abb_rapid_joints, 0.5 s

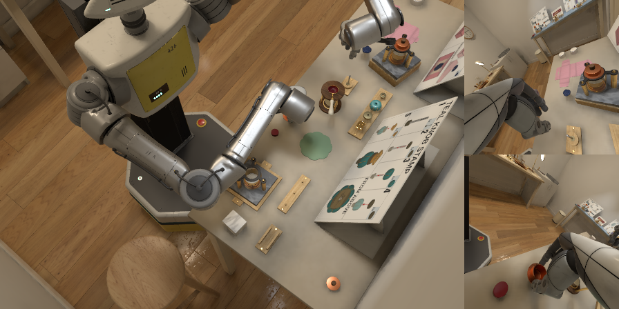R joints 78 10 -65 99 96 -68 -32, 417 232 50, 0 0 -100, -65 76 0, 19, tips 14 25 134, 16 73 135, 7 47 70, -11 45 62. L joints 115 86 -123 102 -81 106 -21, 453 473 161, 0 0 -100, 68 -74 0, 18, tips 16 -33 135, 25 -68 135, 7 -68 135, -11 -43 72. Torso joints 605. Base. Camera 888 -371 1301, -36 26 -89, 71 70 -8
T_ROB_R: MoveAbsJ [77.7,10.4,-65.3,99.4,96.4,-68.4,-32.4], vmax, fine, tool0;
T_ROB_R: g_MoveTo 18.5;
T_ROB_R: Set_thumb [14.4,25.3,134.0];
T_ROB_R: Set_index [16.1,72.9,135.1];
T_ROB_R: Set_middle [7.1,47.2,70.3];
T_ROB_R: Set_ring [-10.7,44.7,62.1];
T_ROB_L: MoveAbsJ [115.0,86.2,-122.6,102.0,-80.9,105.7,-21.1], vmax, fine, tool0;
T_ROB_L: g_MoveTo 18.5;
T_ROB_L: Set_thumb [15.7,-33.3,134.7];
T_ROB_L: Set_index [25.5,-68.1,135.5];
T_ROB_L: Set_middle [6.6,-67.7,134.9];
T_ROB_L: Set_ring [-11.0,-43.4,71.6];
Set_torso [605.4];
Set_base [0.0,0.0,0.0];

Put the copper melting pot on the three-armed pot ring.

T_ROB_R: MoveAbsJ [77.6,23.6,-58.5,106.6,109.0,-77.5,-43.8], vmax, fine, tool0;
T_ROB_R: g_MoveTo 3.9;
T_ROB_R: Set_thumb [14.4,35.0,131.9];
T_ROB_R: Set_index [17.0,63.8,132.5];
T_ROB_R: Set_middle [7.1,48.2,67.4];
T_ROB_R: Set_ring [-10.7,47.0,60.3];
T_ROB_L: g_MoveTo 18.4;
T_ROB_L: Set_thumb [15.7,-32.6,134.6];
T_ROB_L: Set_middle [6.8,-68.2,135.0];
T_ROB_L: Set_ring [-11.0,-43.3,71.1];
